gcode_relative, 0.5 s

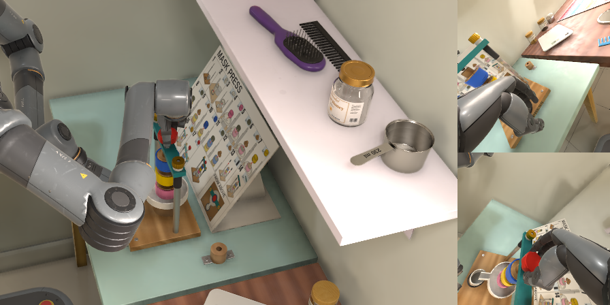R 479 -31 258, -1 0 -100, 35 94 -1, 37, tips 17 20 123, 26 74 125, 6 74 124, -13 40 62. L 307 -60 81, -1 0 -100, -91 42 1, 34, tips 17 -21 124, 26 -72 125, 6 -72 125, -13 -40 66. Base. Camera 139 -1202 1350, 29 67 -68, 94 -32 8

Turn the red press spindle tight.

T1 G91 G1 X0.3 Y1.5 Z1.1 A0.1 B-0.3 C-40.1 S22.1
T1 M100 (ring) 0.0 0.0 -2.2
T2 G91 G1 X0.0 Y0.0 Z0.0 A0.0 B0.0 C0.0 S34.2
